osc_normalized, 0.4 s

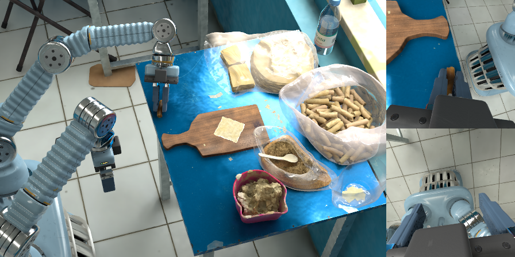R 356 -139 913, 0 0 -100, 0 -100 0, 94. L 557 111 779, -25 -66 -70, -93 35 0, 15. Camera 322 -993 2286, 17 55 -82, 96 -28 1

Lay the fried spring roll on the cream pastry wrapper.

[0.000, 0.000, 0.000, 0.000, 0.000, 0.000, -1.00, 0.006, 0.002, 0.013, -0.001, 0.004, 0.000, 0.73]
